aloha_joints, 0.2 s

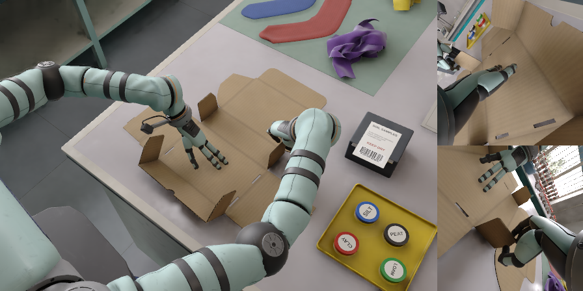R joints 71 32 -46 47 117 -80 -54, 644 -124 49, 21 0 -98, -1 100 0, 9, tips 15 23 91, 15 53 91, 5 36 62. L joints 62 37 -57 92 93 -81 12, 489 50 8, -6 20 -98, -31 93 21, 41, tips 58 -73 73, 29 -123 78, 5 -132 82. Torso joints 250. Base. Camera 140 -480 924, 37 44 -82, 71 -70 -6
[1.086, 0.639, -0.997, 1.603, 1.620, -1.411, 0.209, 0.51, 0.058, -0.073, 0.073, 0.029, -0.123, 0.078, 0.005, -0.132, 0.082, 1.246, 0.552, -0.804, 0.829, 2.045, -1.395, -0.950, 0.11, 0.015, 0.023, 0.091, 0.015, 0.053, 0.091, 0.005, 0.036, 0.062, 0.250, 0.000, 0.000, 0.000]

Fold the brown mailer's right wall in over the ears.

[1.103, 0.626, -1.023, 1.577, 1.640, -1.449, 0.216, 0.33, 0.057, -0.074, 0.073, 0.029, -0.123, 0.078, 0.009, -0.112, 0.100, 1.248, 0.551, -0.804, 0.826, 2.045, -1.396, -0.950, 0.06, 0.015, 0.026, 0.091, 0.015, 0.048, 0.091, 0.005, 0.036, 0.062, 0.249, 0.000, 0.000, 0.000]
